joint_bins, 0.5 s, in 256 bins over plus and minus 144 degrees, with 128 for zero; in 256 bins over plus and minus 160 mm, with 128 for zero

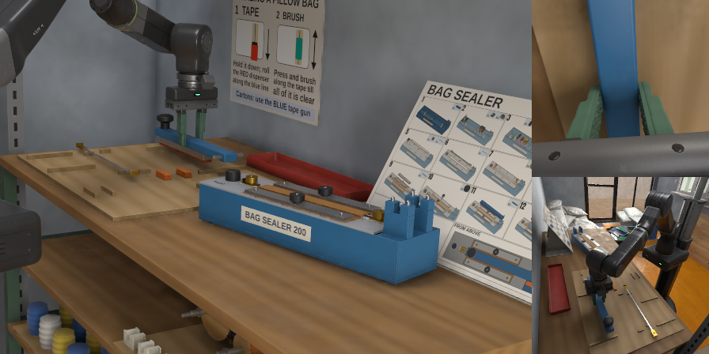R joints -17 67 43 0 70 -58, 749 143 65, 0 0 -100, -96 26 0, 33. Torso joints 523. Base. Camera -607 -1275 461, 73 64 -24, 67 -75 4

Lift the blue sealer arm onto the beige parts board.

128 130 127 128 127 128 99 128 128 128 128
